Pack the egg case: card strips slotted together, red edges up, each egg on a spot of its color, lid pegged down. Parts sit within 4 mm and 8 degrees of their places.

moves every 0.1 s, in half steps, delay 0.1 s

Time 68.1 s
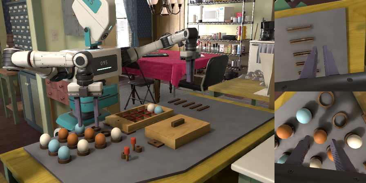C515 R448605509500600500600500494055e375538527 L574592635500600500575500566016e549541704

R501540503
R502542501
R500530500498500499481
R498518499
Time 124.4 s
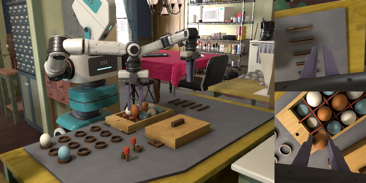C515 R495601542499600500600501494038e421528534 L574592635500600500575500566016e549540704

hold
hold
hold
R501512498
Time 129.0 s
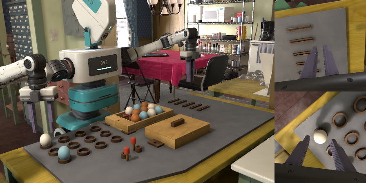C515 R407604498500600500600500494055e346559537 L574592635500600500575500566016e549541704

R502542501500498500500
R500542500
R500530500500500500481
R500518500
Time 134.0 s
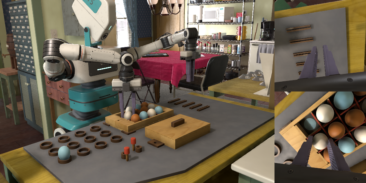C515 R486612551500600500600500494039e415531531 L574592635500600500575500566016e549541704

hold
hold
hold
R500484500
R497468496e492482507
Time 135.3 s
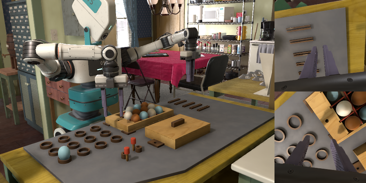C515 R469602524500600501600500494055e394532526 L574592635500600500575500566016e549541704

R443500416
R443500416e458514498
R443500416e463512501
R443500416e469516499
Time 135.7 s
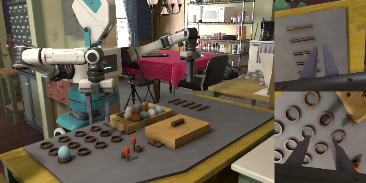C515 R458602508500600501600500494055e386536525 L574592635500600500575500566016e549540704

R443500416e475512500
R442500417
R445500416
R445500416
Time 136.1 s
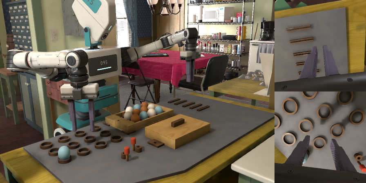C515 R445602489500600501600500495055e380539525 L574592635500600500575500566016e549541704

R445502419
R451506426
R466514448
R482516470
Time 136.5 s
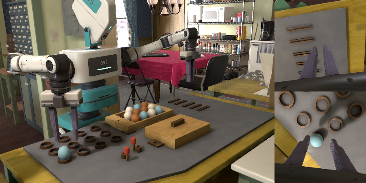C515 R434603472500600501600500494055e380542524 L574592635500600500575500566016e549541704

R493510487
hold
hold
R502522501
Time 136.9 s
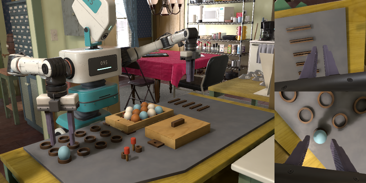C515 R432604470500600500600500494055e381543524 L574592635500600500575500566016e549541704

R501542503
R499542502
R500530500498502499482
R500518500
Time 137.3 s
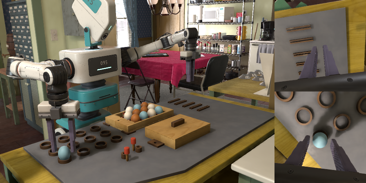C515 R433613470500600500600500494055e380546523 L574592635500600500575500566016e549541704

R500508500500500500500
hold
hold
R500500500500500500496
hold
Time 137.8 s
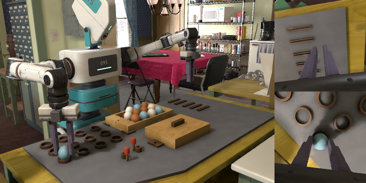C515 R433614470500600500600500494040e379546523 L574592635500600500575500566016e549541704

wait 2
R500484500e501490503
R500464500e504480505
R501436503
R504420509
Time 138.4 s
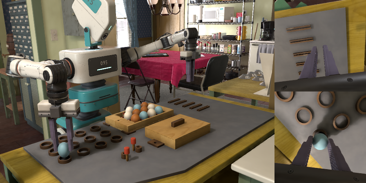C515 R432608470500600500600500494040e380544524 L574592635500600500575500566016e549541704

R521432538
R536456569
R543480586
R545494590
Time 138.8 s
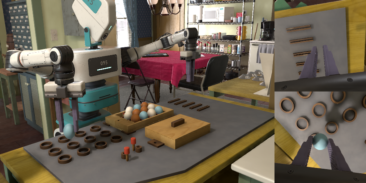C515 R439595483500600499600500494040e378539526 L574592635500600500575500566016e549541704

R546500592e495488504
R548502593e504484505
R548500593e510484503
R549500591e517486502
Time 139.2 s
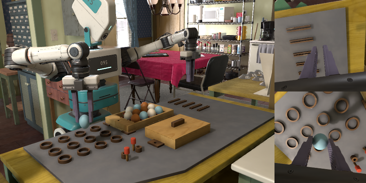C515 R448595501500600499600500494040e378537527 L574592635500600500575500566016e549541704

R549500591e524484501
R548500593e529482502
R546500592e537478503
R547502591e540478505
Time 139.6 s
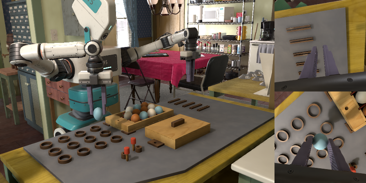C515 R458595521500600499600500494040e383533527 L574592635500600500575500566016e549540704

R549500591e546476506
R549498591e552474509
R546500592e556474514
R546502592e560476516
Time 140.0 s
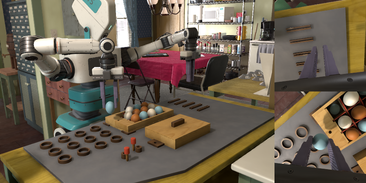C515 R469595542500600499600500494040e393527529 L574592635500600500575500566016e549540704

R546510585e560480516
R539520575e557488516
R524526549e538498509
R511528522e518506500
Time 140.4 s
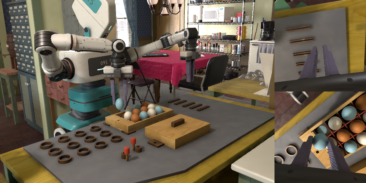C515 R478598559499600499600501494040e407522533 L574592635500600500575500566016e549541704

R503518504
R500506500
R500500500
hold
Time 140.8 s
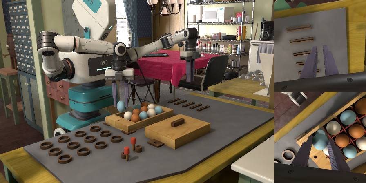C515 R478602561500600500600500494040e410523533 L574592635500600500575500566016e549541704

R501502498
R501514498
R501528498
R499534497
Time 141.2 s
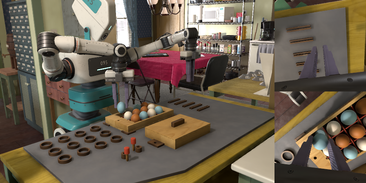C515 R478604561500600500600500494040e410524533 L574592635500600500575500566016e549541704

R498534499
R500526500
R500518500
R500510500
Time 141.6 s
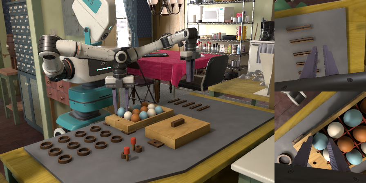C515 R478610560500600500600500494040e411527531 L574592635500600500575500566016e549541704

R500506500500500500515
hold
hold
hold
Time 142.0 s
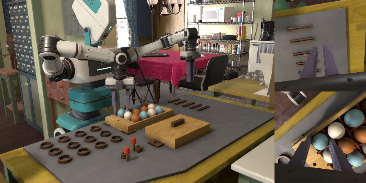C515 R478612560500600500600500494054e411527531 L574592635500600500575500566016e549541704

hold
hold
R500484500
R501466498500498500532
R507448495495488497500e493476512
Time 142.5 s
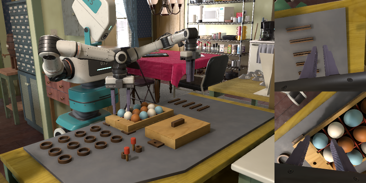C515 R478609560500600500600500494055e411527531 L574592635500600500575500566016e549541704

R519442485490478497500e501472516
R546456465487474495500e522484514
R572480445487474495500e542500511
R586494437486474497500e553510512
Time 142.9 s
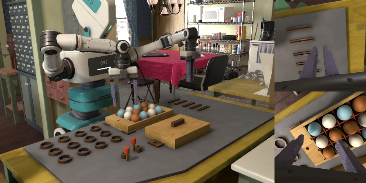C515 R486599555504600492599497510087e412523534 L574592635501600500575500566016e549540704

R588498436484472496500e554514513
R590500437483470493500e553518512
R590500437483470493500e552518514
R590500437485472494500e552520516
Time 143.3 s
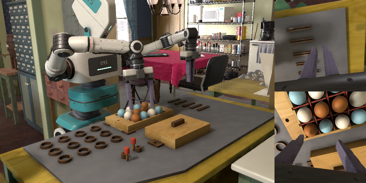C515 R505598541509598483595497532087e424526537 L574592635501600500575500566016e549541704

R588500436485472494500e551524518
R589500434483472493500e551528520
R591500435484472492500e554532522
R588502440486472493500
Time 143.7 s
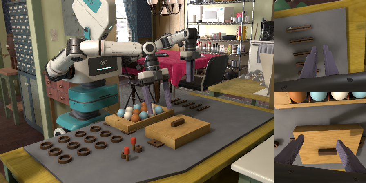C515 R525598527517595475586498552087e436531541 L574592635501600500575500566016e549541704

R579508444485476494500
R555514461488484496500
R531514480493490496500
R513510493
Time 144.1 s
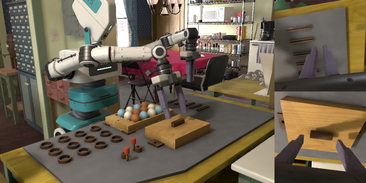C515 R539600517524593471577500564087e448539547 L574592635500600500575500566016e549541704

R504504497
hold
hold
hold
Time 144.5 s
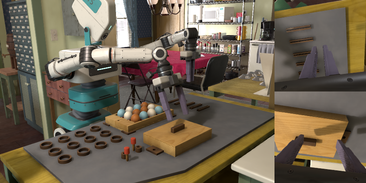C515 R540601517525592471576500565087e448540547 L574592635500600500575500566016e549541704

hold
R498500487497500496500
R495500470496498495500
R491498448494498494500
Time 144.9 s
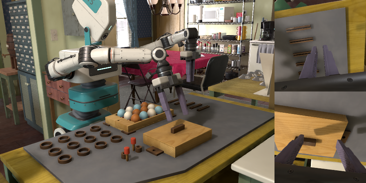C515 R539601515526591469576500565087e447540546 L574592635500600500575500566016e549541704

R490498434490500493500
R491500443492500494500
R495500463496500495500
R499498481
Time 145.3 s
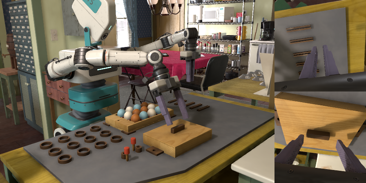C515 R537601503531588465575500566087e443541542 L574592635500600500575500566016e549541704

R500500496498500499500
R500500500
hold
hold
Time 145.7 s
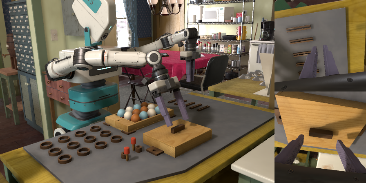C515 R537601501531588464575500566087e443541541 L574592635500600500575500566016e549541704

hold
R501516503
R501534503
R500536500
R500526500500500500469
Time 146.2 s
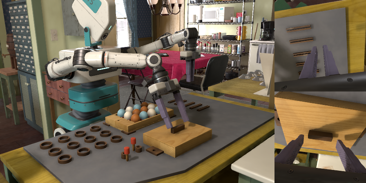C515 R537605502531588464575500566087e443543541 L574592635500600500575500566016e549541704

R500516500
hold
hold
hold
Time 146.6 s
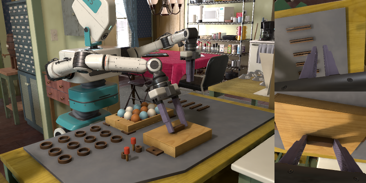C515 R537608502531588464575500566066e443544540 L574592635500600500575500566016e549541704

hold
hold
R500482500
R500460500
R499428502
